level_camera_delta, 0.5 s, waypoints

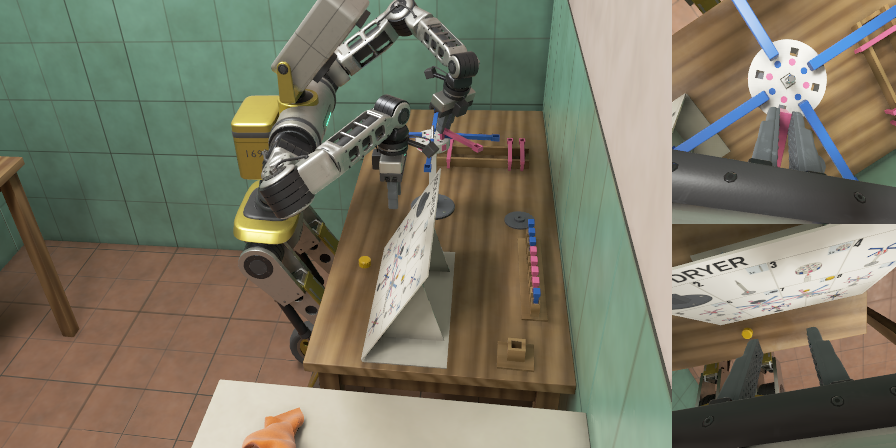R 65 848 1294, 0 100 0, -18 0 -98, 46. L 221 882 1669, -19 94 27, 83 0 56, 11. Base. Camera 1165, -5 58 82, 100 8 0

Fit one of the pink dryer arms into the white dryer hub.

L498510502500500500489 B500500500
